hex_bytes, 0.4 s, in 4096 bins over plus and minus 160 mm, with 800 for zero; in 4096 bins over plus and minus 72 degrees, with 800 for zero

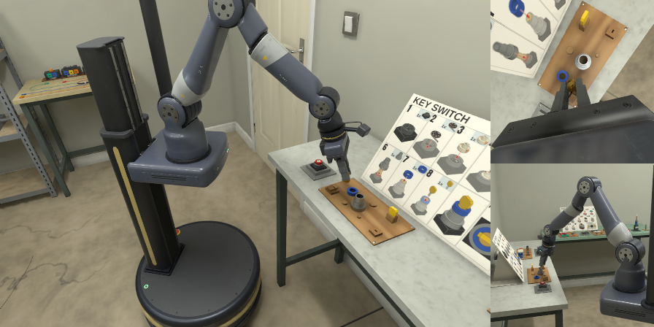R 260 523 717, 33 94 -13, -37 0 -93, 17. Base. Camera 1417, -3 55 84, 100 6 0

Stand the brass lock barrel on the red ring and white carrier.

59649C6F0800800800EA7800800800
